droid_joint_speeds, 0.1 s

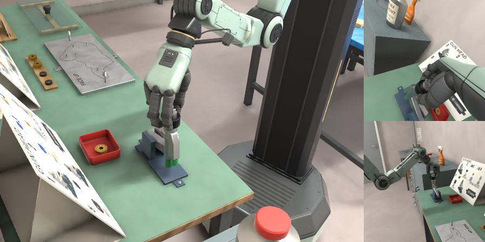R joints 4 22 100 9 -86 -12, 692 7 174, -1 1 -100, 98 18 0, 36, tips 18 28 148, 31 84 150, 7 82 149, -14 50 69. Torso joints 684. Base. Camera 1302 503 747, -64 -48 -60, -63 77 5

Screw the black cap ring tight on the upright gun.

[-0.38, -0.03, 0.06, -1.09, -0.10, 1.58, 0.81, 0.000, 0.000, 0.000, 0.000, 0.000, 0.000, 0.000, 0.000, 0.000, 0.000, 0.000, 0.000, 0.000, 0.000, 0.000, 0.00]
